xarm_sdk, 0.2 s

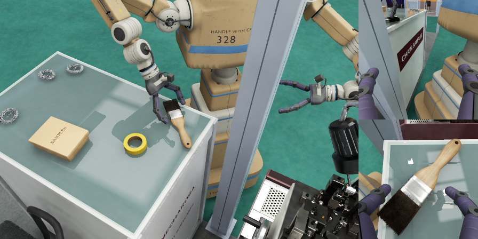R 328 -331 34, 44 39 -81, 66 -75 0, 89, tips 0 -53 146, 0 52 147. L 340 85 9, -43 -86 -28, -90 44 4, 126, tips 0 75 146, 0 -74 147. Camera 1026 -501 827, -63 17 -76, 26 97 0
right.set_servo_cartesian([328.5, -330.6, 33.7, 180.0, -35.9, 41.1])
right.set_gripper_position(598)
right.move_thumb(0.0, -53.0, 146.0)
right.move_index(0.0, 52.4, 146.7)
left.set_servo_cartesian([340.0, 84.9, 9.4, 171.9, -73.4, -108.3])
left.set_gripper_position(850)
left.move_thumb(0.0, 74.6, 146.0)
left.move_index(0.0, -74.1, 146.5)

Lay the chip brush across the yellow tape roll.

right.set_servo_cartesian([330.6, -328.7, 20.3, 179.9, -36.0, 41.2])
right.set_gripper_position(595)
right.move_thumb(0.0, -53.4, 146.0)
right.move_index(0.0, 51.9, 146.7)
left.set_servo_cartesian([339.9, 84.9, 9.4, 172.2, -73.5, -108.6])
